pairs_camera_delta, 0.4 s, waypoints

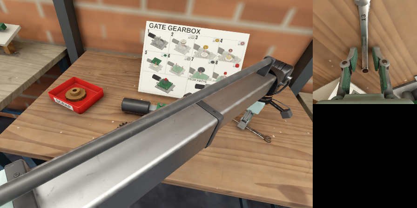R 342 71 686, -7 73 68, -69 46 -56, 32. Base. Camera 512, 6 -73 -68

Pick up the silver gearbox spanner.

position x=+0 y=+2 z=+2 grip=-32 | base forward=+0 left=+0 turn_left=+0.0
